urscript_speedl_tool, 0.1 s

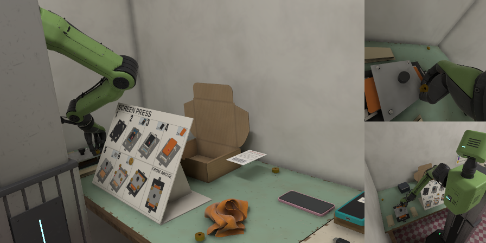R -402 479 1455, 0 100 -1, 31 1 95, 17, tips 15 30 124, 24 63 125, 6 63 125, -10 40 62. Base. Camera 528, -3 26 97, 99 10 0

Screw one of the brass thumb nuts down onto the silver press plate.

speedl(in_tool([0.005, -0.011, 0.000, -0.05, 0.04, 1.85]), a=5)
rq_move(248)
set_thumb([0.006, -0.022, 0.010])
set_index([0.010, 0.011, -0.001])
set_middle([0.002, 0.015, 0.008])
set_ring([0.000, 0.000, 0.000])
set_base([0.000, 0.000, 0.00])
